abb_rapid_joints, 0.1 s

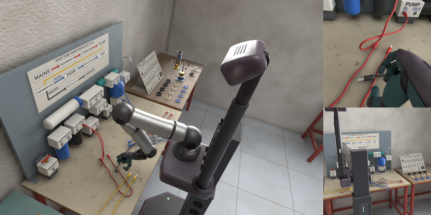R joints -18 74 -13 132 -6 -72 58, 402 60 50, 20 45 -87, 91 -41 0, 16, tips 17 25 106, 17 69 107, 6 43 74, -10 40 66, -21 39 59. Torso joints 778. Base. Camera 44 755 1161, 19 -76 -62, -93 -35 14
MoveAbsJ [-17.9,73.9,-13.2,132.2,-5.8,-72.1,57.8], vmax, fine, tool0;
g_MoveTo 15.9;
Set_thumb [16.7,25.0,106.1];
Set_index [17.1,68.6,107.4];
Set_middle [5.7,43.3,73.7];
Set_ring [-10.2,40.1,66.2];
Set_little [-21.0,38.9,59.2];
Set_torso [778.1];
Set_base [0.0,0.0,0.0];

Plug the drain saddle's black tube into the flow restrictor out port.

MoveAbsJ [-18.3,74.4,-12.5,129.7,-4.7,-69.9,57.7], vmax, fine, tool0;
g_MoveTo 16.0;
Set_thumb [16.7,24.9,106.1];
Set_index [16.5,68.6,107.4];
Set_middle [5.7,43.4,73.8];
Set_ring [-10.4,40.2,66.1];
Set_little [-21.3,39.7,58.7];
Set_base [0.1,0.1,0.0];
